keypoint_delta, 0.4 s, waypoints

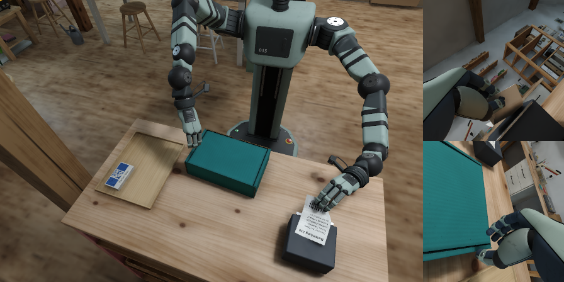R -92 643 528, -9 100 1, 33 4 -94, 26, tips 13 20 105, 18 59 105, 3 58 105, -11 59 102. L 258 660 301, -68 54 -50, 42 84 34, 0, tips 13 -36 102, 18 -44 105, 4 -44 104, -10 -39 101. Base. Camera 773, -4 78 63, 100 5 0

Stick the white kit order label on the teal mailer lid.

R501512491456492482485497487t500499499i500501500m500500501r500500500 L510453522486486506490485504t502483492i498515492m500504498r500501499 B500500500
